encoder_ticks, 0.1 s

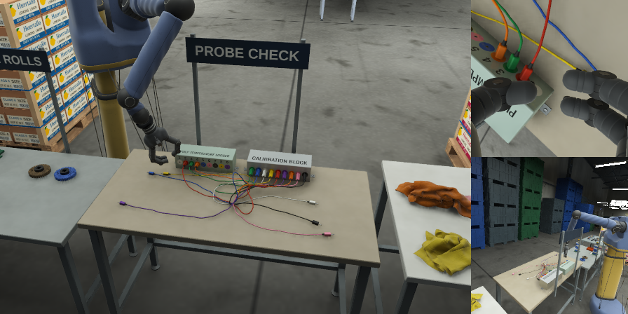R joints -32 106 -96 106 62 -1 -87, 18 -839 99, 41 -3 -91, -91 7 -41, 24, tips 0 -24 158, 15 22 160, -15 23 160. Torso joints 909. Base. Camera -352 -2430 1123, 34 77 -54, 91 -41 0
1689,3254,954,3254,2751,2040,1055,24,0,-24,158,15,22,160,-15,23,160,909,0,0,2048

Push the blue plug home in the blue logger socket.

1668,3271,972,3254,2704,2079,980,24,0,-24,158,15,22,160,-15,23,160,909,0,0,2048
